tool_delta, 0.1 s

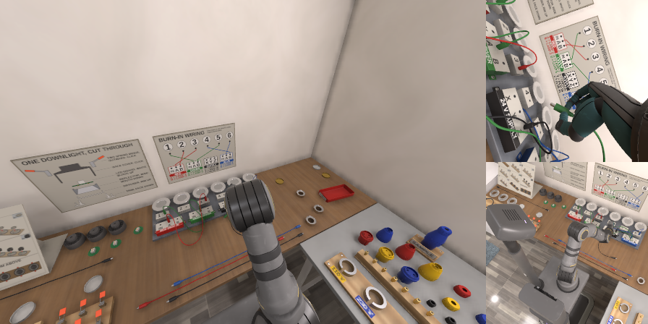R -42 601 592, 2 80 60, -65 -44 61, 1, tips 15 29 90, 16 47 91, 6 37 53. Base. Camera 756, 0 57 82, 100 0 0

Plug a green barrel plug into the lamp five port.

R474518516494489477499t502516491i503486490m500500500 B500500500
